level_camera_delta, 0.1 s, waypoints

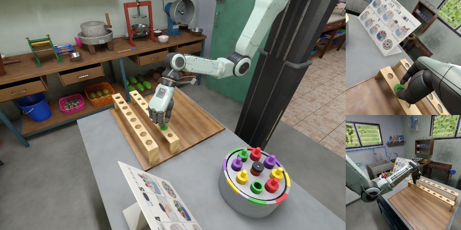R -41 525 560, 1 100 0, -54 1 -84, 6, tips 20 37 148, 21 72 151, 8 53 89, -13 48 80. Camera 648, 0 65 76, 100 0 0

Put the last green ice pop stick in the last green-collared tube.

R500502500499500500494t500504500i501493500m500500498r500501499
